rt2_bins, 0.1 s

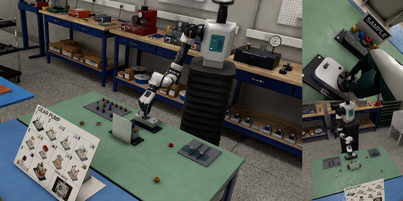R 484 -335 84, -1 0 -100, 95 -32 -1, 2, tips 15 35 124, 16 58 125, 7 45 63, -10 42 56, -22 42 51. Base. Camera 1999 6 905, -89 -19 -43, -25 96 9

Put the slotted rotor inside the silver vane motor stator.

0 128 128 127 128 128 128 255 128 128 128 128 128 128 128 128 128 128 128 128 128 128 128 128 128 128
